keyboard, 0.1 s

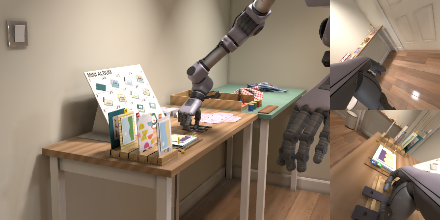R 115 430 1759, 0 100 0, -61 0 -79, 13, tips 16 26 108, 23 66 109, 5 43 74, -11 40 66, -27 38 60. L 241 200 665, 0 100 0, 88 0 48, 96, tips 15 12 123, 26 -105 124, 5 -106 125, -16 -106 122, -40 -102 103. Base. Camera 439, 0 19 98, 100 -1 0

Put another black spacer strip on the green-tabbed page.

R> x7
